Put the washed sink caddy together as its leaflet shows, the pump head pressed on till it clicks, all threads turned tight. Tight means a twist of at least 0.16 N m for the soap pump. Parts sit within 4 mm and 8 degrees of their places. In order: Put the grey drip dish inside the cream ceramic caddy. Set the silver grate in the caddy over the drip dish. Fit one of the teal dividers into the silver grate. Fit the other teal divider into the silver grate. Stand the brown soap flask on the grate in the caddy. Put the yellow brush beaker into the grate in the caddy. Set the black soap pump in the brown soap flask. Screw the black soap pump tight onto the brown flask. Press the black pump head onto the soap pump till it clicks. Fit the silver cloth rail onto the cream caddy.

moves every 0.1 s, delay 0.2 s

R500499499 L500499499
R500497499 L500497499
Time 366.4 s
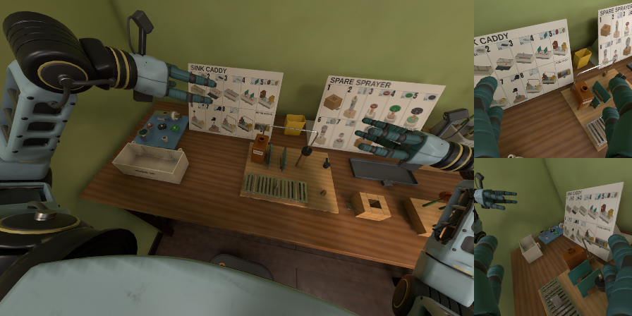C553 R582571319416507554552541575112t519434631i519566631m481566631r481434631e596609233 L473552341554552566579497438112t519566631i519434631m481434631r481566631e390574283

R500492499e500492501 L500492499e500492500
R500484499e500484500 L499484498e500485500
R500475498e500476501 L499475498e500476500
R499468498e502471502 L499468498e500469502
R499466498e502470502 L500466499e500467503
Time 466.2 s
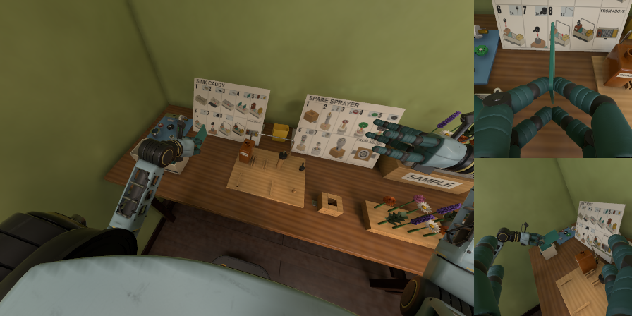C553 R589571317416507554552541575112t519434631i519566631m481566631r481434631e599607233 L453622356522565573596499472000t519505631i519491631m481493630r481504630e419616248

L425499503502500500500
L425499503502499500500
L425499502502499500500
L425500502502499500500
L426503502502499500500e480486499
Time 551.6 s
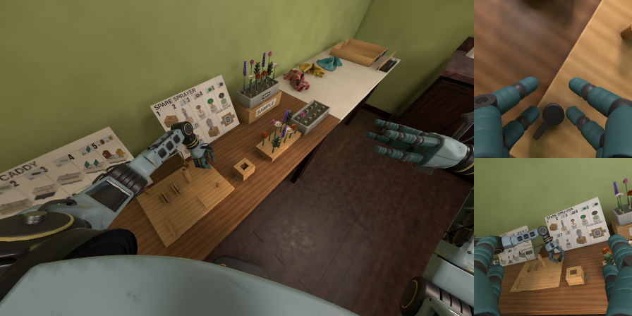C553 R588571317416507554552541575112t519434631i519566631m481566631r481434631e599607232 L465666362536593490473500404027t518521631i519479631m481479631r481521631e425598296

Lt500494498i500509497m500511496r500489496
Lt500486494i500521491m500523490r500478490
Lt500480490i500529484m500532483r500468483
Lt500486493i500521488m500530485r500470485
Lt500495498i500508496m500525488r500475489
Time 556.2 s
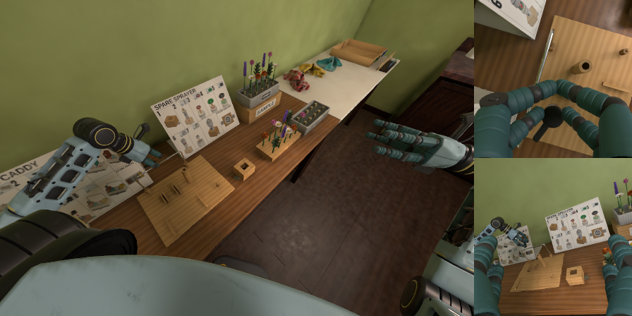C553 R589571317416507554552541575112t519434631i519566631m481566631r481434631e599607233 L421623337518593533589499454000t518509626i519496624m481483630r481517630e388590248

L466492485500480501500t500505502i500492504m500507498r500493498
L466492486499480500500t500493497i500509496m500519492r500481492
L466493486499480500500t500481491i500526486m500532483r500468483
L466493487499480500500t500478488i500531479m500539475r500461476
L467494486500480501500t500486493i500520487m500536478r500464478e504502487
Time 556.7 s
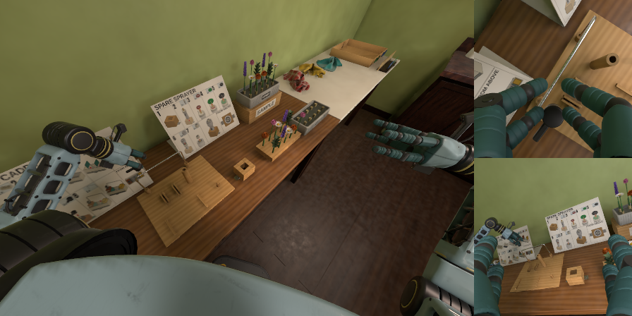C553 R589571317416507554552541575112t519434631i519566631m481566631r481434631e599607233 L408619332508593537598500480000t518509627i519495625m481483630r481517630e391593240

L467494486500480501500t500494497i500510494m500529484r500471484
L467494486500480500500t500500501i500501500m500521491r500480491
L466493486500479500500t500506503i500492504m500511496r500489496
L464493486499478500500t500511504i500484506m500502499r500498499
L462493486499477501500
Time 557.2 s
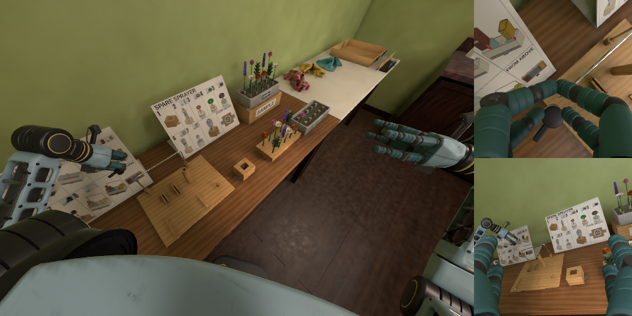C553 R589571317416507554552541575112t519434631i519566631m481566631r481434631e599607233 L394616327498593538600499507000t518510627i519496625m481483631r481517630e393594235

L461493487500476501500t501500500i500499500m500513495r500488496
L462494490500477501500t500487495i500518492m500525489r500475489
L465495493500478500500t500477488i500532480m500537477r500463478
L470497498500481500500t500479488i500530479m500540473r500460474e495496506
L475499503500483501500t500489494i500516489m500535479r500465479
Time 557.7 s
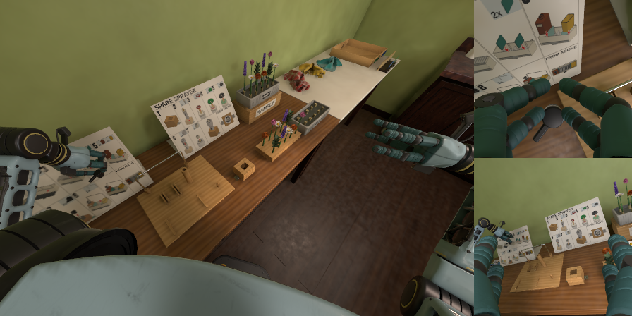C553 R589571317416507554552541575112t519434631i519566631m481566631r481434631e599607233 L379614322486593535592500538000t518508626i519497624m481483630r481517630e394595234

L478499510500483501500t500496498i500508496m500527486r500473486
L479499515500484501500t500502501i500499501m500519492r500482492
L485499513500488500500t500508503i500490504m500509497r500491497
Lt500512504i500484506m500502499r500498499
L497499502t500506503i500490504m500507498r500493498
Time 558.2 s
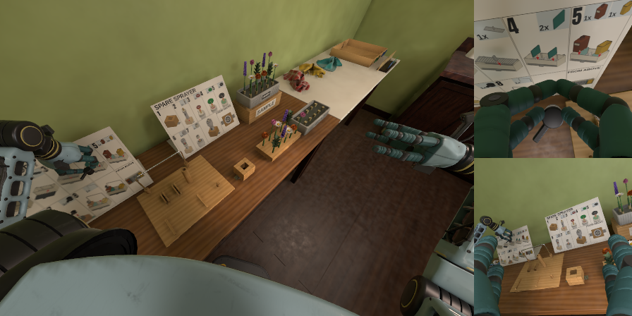C553 R589571317416507554552541575112t519434631i519566631m481566631r481434631e599607233 L369614326479593530581500558000t518511627i519495625m481483630r481517630e391593240

Lt500494498i500507497m500519492r500481492
Lt500481491i500526485m500533482r500467482
Lt500476486i500533477m500540473r500460473
Lt500485492i500521486m500537476r500463476
Lt500493497i500511494m500530483r500470484
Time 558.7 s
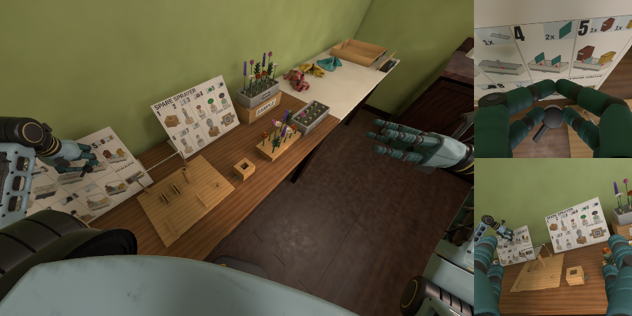C553 R589571317416507554552541575112t519434631i519566631m481566631r481434631e599607233 L368614327478593530580500560000t518508625i519498623m481484630r481516630e390593241

L500500499t500499500i500502499m500522490r500479490
L500500500t500505502i500494503m500513495r500488495
Lt500511504i500485506m500503499r500497499
Lt500511504i500485506m500502500r500498500
Lt500500501i500499500m500513495r500487495
Lt500486494i500518491m500526487r500474488
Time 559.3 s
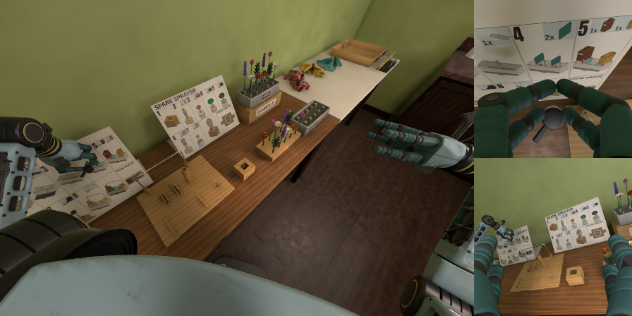C553 R589571317416507554552541575112t519434631i519566631m481566631r481434631e599607233 L368614327478593530580500560004t518513628i519493626m481483630r481518630e390593241

Lt500476487i500533479m500538475r500462476
Lt500481489i500527482
Lt500489494i500516490m500534479r500466479
Lt500495498i500507496m500526486r500474486
L503510493500499500500t500502501i500499501m500518493r500482493
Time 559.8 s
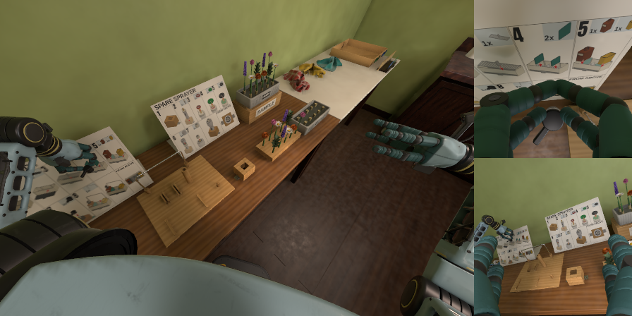C553 R589571317416507554552541575112t519434631i519566631m481566631r481434631e599607233 L368614327478593530580500560000t518508625i519498623m481485630r481516630e390593241

L506529484500497500500t500508503i500490504m500508497r500492497
L509547475500495500500t500512504i500483506m500501500r500499500e520516468
L511558469500494500500t500507503i500488505m500504499r500496499e525516462
L511562467500494500500t500498500i500501500m500512496r500488496e528515461
L512563467500494500500t500493498i500509497m500514495r500486495e530514464
L512564467500494500500i500509497m500513495r500487495e530512467
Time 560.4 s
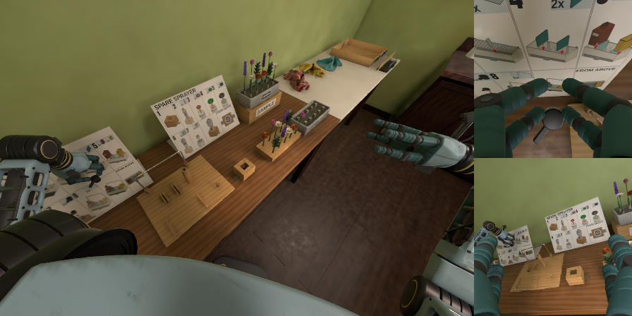C553 R589571317416507554552541575112t519434631i519566631m481566631r481434631e599607233 L371629320476593529577500564017t518518630i519484629m481483630r481517630e398598230

L512564468500494500500i500504499m500512495r500488495e530510469
L512561469500494500500m500511496r500489496e529509474
L511555471500495500500e527507478
L509545476500496500500e522506484
L507534481500497500500e516504489
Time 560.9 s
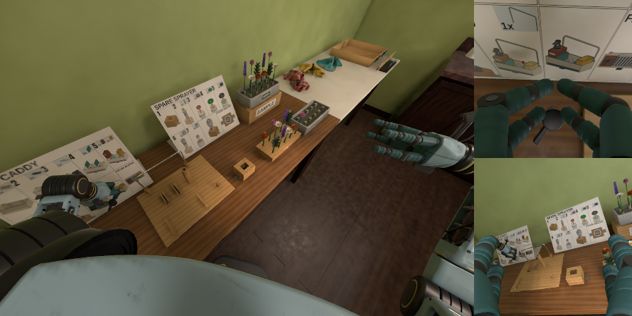C553 R589571317416507554552541575112t519434631i519566631m481566631r481434631e599607233 L375654308474593526571500570002t518511628i519493626m481484630r481516630e409602219

L504523487m500510496r500490496
hold
L501505496500499500500
hold
L500500499
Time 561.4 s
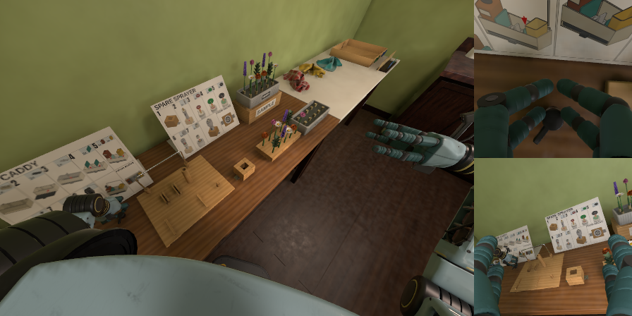C553 R589571317416507554552541575112t519434631i519566631m481566631r481434631e599607233 L377665302473593525569500573003t518511628i519493626m481484630r481517630e414603216

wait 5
L499499500
hold
hold
hold
L500502499
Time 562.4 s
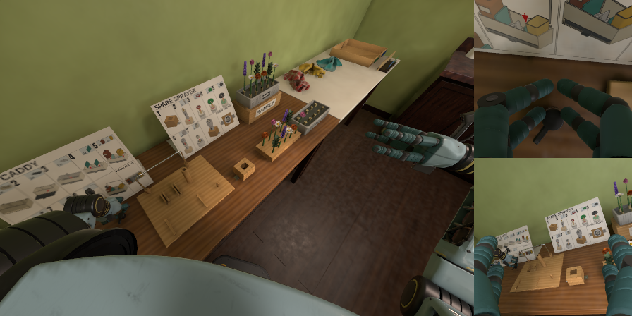C553 R589571317416507554552541575112t519434631i519566631m481566631r481434631e599607233 L377666302473593525568500573003t518511628i519493626m481484630r481517630e414604216

L500505499
L500507499
L500507499
hold
hold
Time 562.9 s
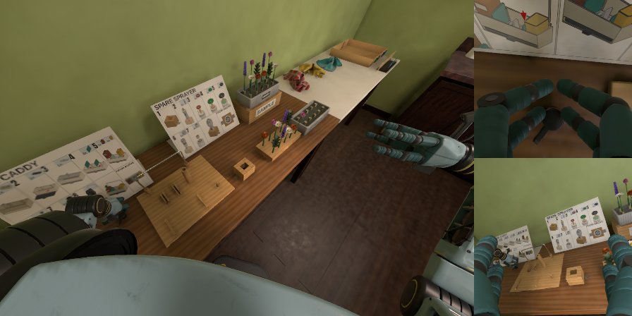C553 R589571317416507554552541575112t519434631i519566631m481566631r481434631e599607233 L377667302473593525568500573003t518511628i519493626m481484630r481517630e414604216

hold
hold
L500502499t500498500i500502500m500513495r500487495
L500503499t500496499i500506498m500516493r500484493
Lt500501500i500500501m500510496r500490496
Lt500511503i500487504m500498500r500502500
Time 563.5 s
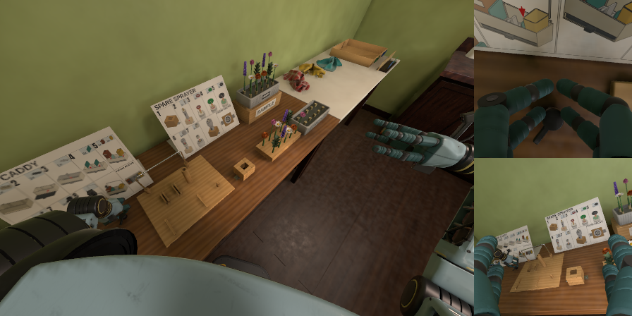C553 R589571317416507554552541575112t519434631i519566631m481566631r481434631e599607233 L377668302473593525568500573000t518510628i519494626m481484630r481516630e414604216

Lt500517504i500479505m500490501r500510501
Lt500515503i500480504m500489501r500511501
Lm500490501r500510501
Lm500495500r500505500
Lm500498500r500501500
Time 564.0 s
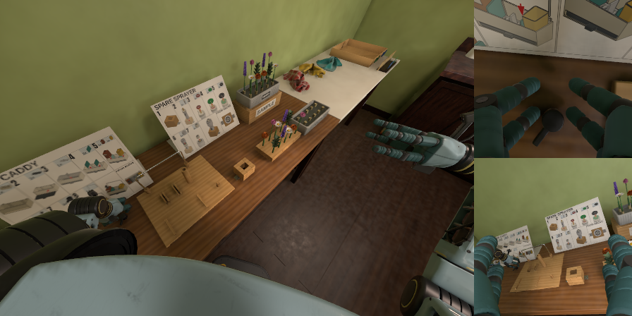C553 R589571317416507554552541575112t519434631i519566631m481566631r481434631e599607233 L377669302473593525568500573035t518526631i519475631m481475631r481526631e415604216

Li500499500
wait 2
Le494496499
Le486490498
Le480484497
L501500498504500504500
L503499496509500510500
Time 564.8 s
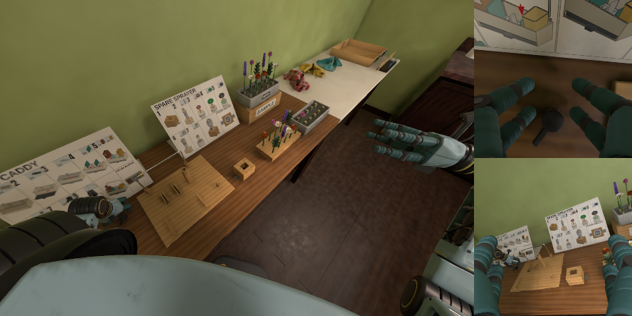C553 R589571317416507554552541575112t519434631i519566631m481566631r481434631e599607233 L377669302473593525568500573038t518527631i519473631m481473631r481527631e411602216

L505499494514499515500
L506498493517499518500
L507497494518499519500
L507498494518500519500
L506498494518500519500
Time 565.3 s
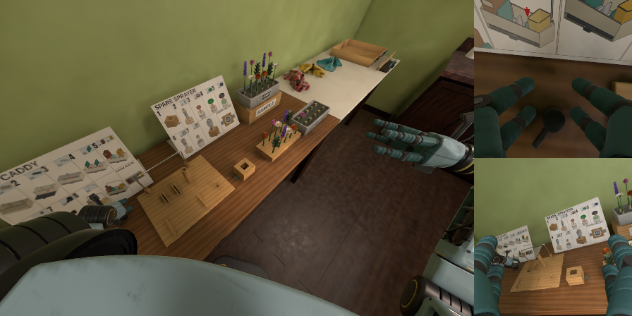C553 R589571317416507554552541575112t519434631i519566631m481566631r481434631e599607233 L378669301458583538567500574038t518527631i519473631m481473631r481527631e422602208

L507499494518500519500e565511495
L506500495514500515500e553509499
L506500497508500510500e534505502
Le517502502
hold
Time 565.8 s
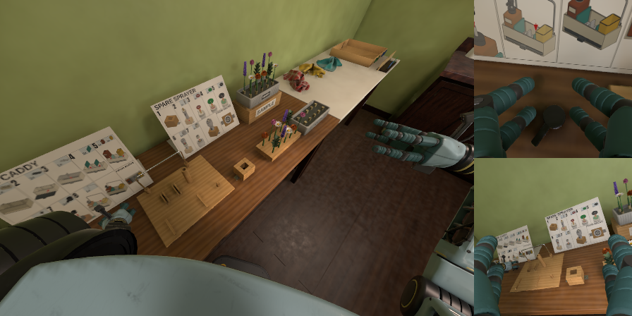C553 R589571317416507554552541575112t519434631i519566631m481566631r481434631e599607233 L380667300441560554567500574038t518527631i519473631m481473631r481527631e442606205

hold
hold
L498501499t500497500i500502500m500502500r500498500
Lt500496499i500506499m500506499r500494499
L498501499t500486496i500522494m500521494r500479494
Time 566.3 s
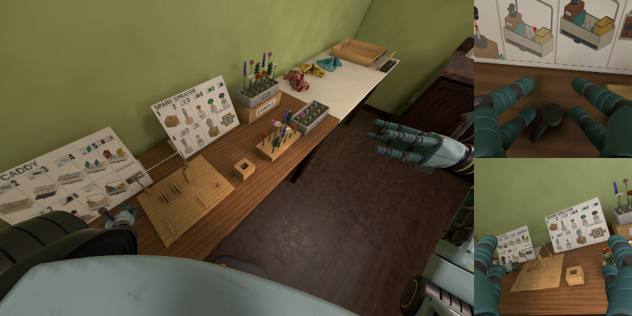C553 R589571317416507554552541575112t519434631i519566631m481566631r481434631e599607233 L380667299439557555567500574038t518527631i519473631m481473631r481527631e444606206

L499501499t500495500i500505500m500505500r500496500
Lt500497501i500503501m500502501r500498501
Lt500501501i500500501m500502500r500498500
Lt500488495i500519492m500521492r500480492
Lt500479490i500533482m500534482r500466482
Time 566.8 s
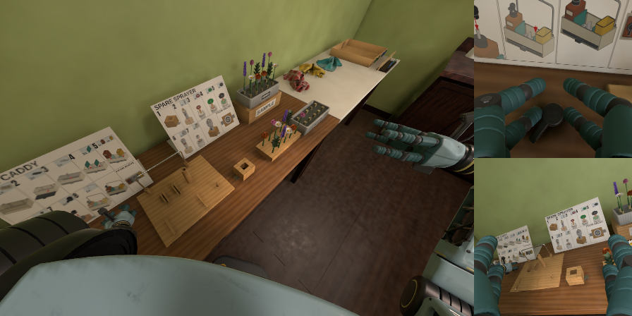C553 R589571317416507554552541575112t519434631i519566631m481566631r481434631e599607233 L380668299439557555567500574020t518519631i519483630m481480631r481520630e444606206

Li500528483m500533482
Lt500493497i500512493m500527486r500473487
Lt500510505i500483507m500500501r500500502
hold
Li500484506
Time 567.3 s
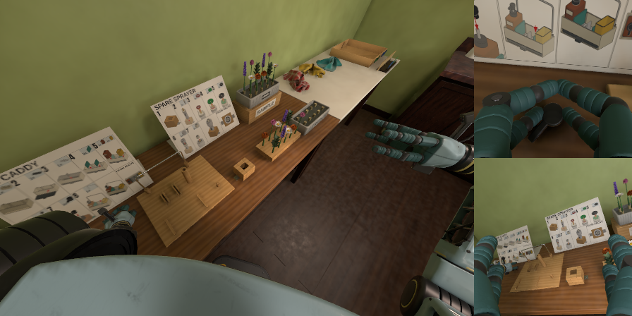C553 R589571317416507554552541575112t519434631i519566631m481566631r481434631e599607233 L380668299439557555567500574000t518510627i519497625m481482630r481518630e444606206

hold
Li500497501
Lm500503500
Lr500497499
L499498500t500499500i500501500m500504500
L499493500r500496499
